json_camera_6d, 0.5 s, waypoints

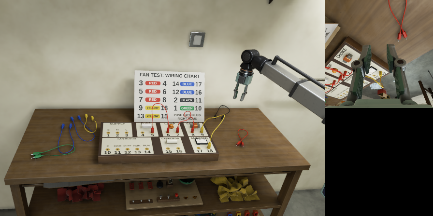R 415 -60 1533, -15 90 41, 82 35 -46, 27. Base. Camera 884, 9 -87 -49
{"arm": {"position": [0.415, -0.060, 1.533], "rotation": [0.559, -0.270, 0.784, 0.816, 0.347, -0.462], "gripper": 0.027}, "base": [0.000, 0.000, 0.000]}

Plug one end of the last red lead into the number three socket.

{"arm": {"position": [0.414, -0.059, 1.534], "rotation": [0.559, -0.271, 0.784, 0.816, 0.346, -0.463], "gripper": 0.027}, "base": [0.001, -0.026, 0.000]}
